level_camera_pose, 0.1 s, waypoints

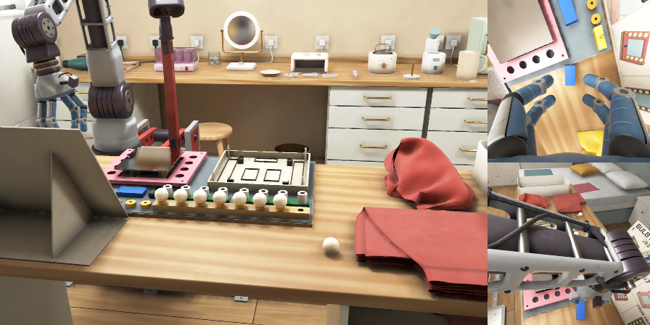R -454 356 1134, 18 98 -3, -47 5 -88, 45, tips 18 -30 147, 18 31 147, -18 31 147, -18 -31 147. Base. Camera 1314, -1 37 93, 100 2 0
R386589533518598497453505412045t500500500i500500500m500500500r500500500 B500500500

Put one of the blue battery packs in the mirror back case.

R386594533518598497453505412045
